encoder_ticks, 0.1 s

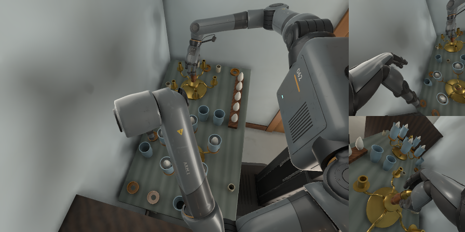R joints -4 69 -6 86 107 -71 -85, 422 -487 177, 1 -1 -100, 31 95 -1, 34, tips 17 22 123, 26 72 125, 6 72 125, -13 41 66. L joints 54 35 -22 114 65 -96 12, 558 47 525, 1 0 -100, -62 78 -1, 96, tips 17 13 122, 29 -106 123, 6 -107 125, -13 -40 67. Torso joints 849. Base. Camera 394 319 1018, 12 -51 -86, -99 -9 -8
1997,2837,1981,3021,3267,1235,1076,34,17,22,123,26,72,125,6,72,125,-13,41,66,2657,2449,1794,3340,2788,958,2182,96,17,13,122,29,-106,123,6,-107,125,-13,-40,67,849,0,0,2048

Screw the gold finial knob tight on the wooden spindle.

2156,2801,1883,2910,3230,1024,830,34,17,22,123,25,72,125,6,72,125,-13,41,66,2657,2450,1795,3341,2789,958,2182,96,17,13,122,29,-106,123,6,-107,125,-13,-40,67,849,0,0,2048
